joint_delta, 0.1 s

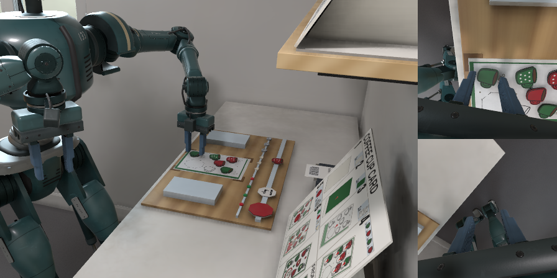R joints 79 61 -62 126 -83 108 -95, 350 -241 220, -1 0 -100, -34 -94 1, 45. L joints 47 84 -72 130 -109 74 -39, 297 333 31, 0 0 -100, 100 5 0, 39. Torso joints 381. Base. Camera 952 -687 588, -47 79 -39, 85 52 3

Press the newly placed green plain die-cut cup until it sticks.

L499501500499500498498500 B500500500
